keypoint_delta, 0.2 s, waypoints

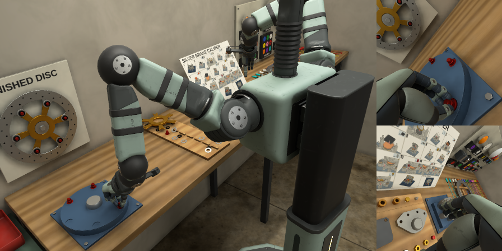R 235 442 1266, 0 100 0, 23 0 97, 81, tips 13 -10 103, 18 89 104, 3 90 105, -11 90 102. L -258 613 645, -7 100 4, 80 8 -60, 4, tips 13 -29 104, 21 -46 106, 6 -46 105, -8 -35 51. Base. Camera 1511, -4 49 87, 100 8 0

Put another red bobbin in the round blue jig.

R500501501 L500502500496500503503500498t502494498i498504499m500501500r500500500 B500500500
